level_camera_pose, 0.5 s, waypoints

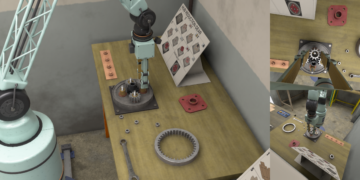R 25 1033 1280, 0 100 0, 20 0 -98, 55. Camera 1938, -1 65 76, 100 1 0
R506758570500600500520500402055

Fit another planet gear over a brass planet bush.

R506761570500600500521500402051
